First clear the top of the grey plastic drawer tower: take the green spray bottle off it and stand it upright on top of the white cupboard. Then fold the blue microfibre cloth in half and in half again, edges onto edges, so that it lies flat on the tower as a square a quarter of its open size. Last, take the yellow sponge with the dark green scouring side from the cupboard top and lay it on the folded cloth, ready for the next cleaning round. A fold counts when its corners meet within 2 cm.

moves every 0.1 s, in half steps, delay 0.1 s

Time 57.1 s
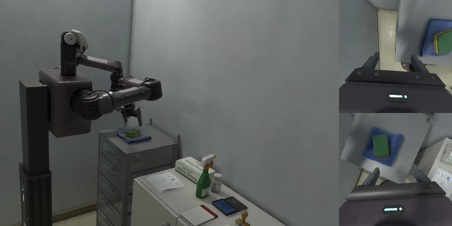C518 R460674707518591538591500458092e486597620 L419676776499600499560500420090e356589741

done
